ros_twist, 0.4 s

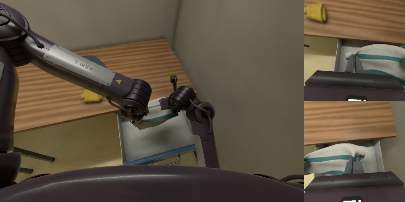R 458 -79 951, 45 12 -89, 25 -97 0, 8. L 416 83 950, 45 12 -89, 25 -97 0, 6. Base. Head 0 56. Camera 126 0 1476, 56 0 -83, 0 -100 0

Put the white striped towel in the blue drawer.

right_twist: {linear: {x: -0.003, y: 0.001, z: -0.019}, angular: {x: 0.00, y: 0.00, z: 0.00}}
right_gripper: {position: 0.005}
left_twist: {linear: {x: -0.003, y: 0.001, z: -0.019}, angular: {x: 0.00, y: 0.00, z: 0.00}}
left_gripper: {position: 0.007}
cmd_vel: {linear: {x: 0.000, y: 0.000}, angular: {z: 0.000}}
head: {pan: 0.00, tilt: 0.00}
